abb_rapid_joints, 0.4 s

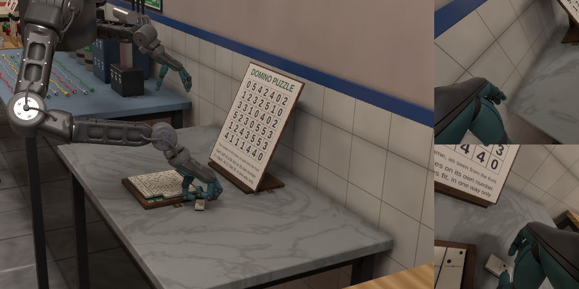R joints -11 39 -8 101 26 -48 17, 465 -376 19, -1 -1 -100, 100 1 -1, 18, tips 17 24 106, 17 70 107, 6 44 74, -10 40 66. L joints -58 42 24 144 26 -53 27, 295 352 155, 0 0 -100, -100 0 0, 96, tips 15 12 123, 21 -106 124, 4 -106 125, -13 -107 122. Torso joints 425. Camera 586 -1941 755, -5 94 -34, 100 6 2
T_ROB_R: MoveAbsJ [-11.1,39.0,-7.6,101.1,25.9,-47.9,16.7], vmax, fine, tool0;
T_ROB_R: g_MoveTo 18.5;
T_ROB_R: Set_thumb [16.9,23.5,106.4];
T_ROB_R: Set_index [17.0,70.4,107.3];
T_ROB_R: Set_middle [6.4,43.5,73.9];
T_ROB_R: Set_ring [-9.9,40.2,65.9];
T_ROB_L: MoveAbsJ [-57.9,41.7,24.1,143.9,26.3,-53.1,26.6], vmax, fine, tool0;
T_ROB_L: g_MoveTo 96.0;
T_ROB_L: Set_thumb [15.0,12.0,123.1];
T_ROB_L: Set_index [21.1,-105.7,124.2];
T_ROB_L: Set_middle [4.0,-106.2,125.3];
T_ROB_L: Set_ring [-12.6,-106.9,121.5];
Set_torso [424.8];

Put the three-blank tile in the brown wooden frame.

T_ROB_R: MoveAbsJ [-10.7,37.8,-8.5,99.6,24.5,-46.7,16.7], vmax, fine, tool0;
T_ROB_R: Set_thumb [16.9,23.4,106.5];
T_ROB_R: Set_index [16.6,70.5,107.2];
T_ROB_R: Set_middle [6.4,44.1,73.2];
T_ROB_R: Set_ring [-9.9,40.2,66.0];
T_ROB_L: MoveAbsJ [-57.8,41.7,24.0,143.9,26.3,-53.1,26.6], vmax, fine, tool0;
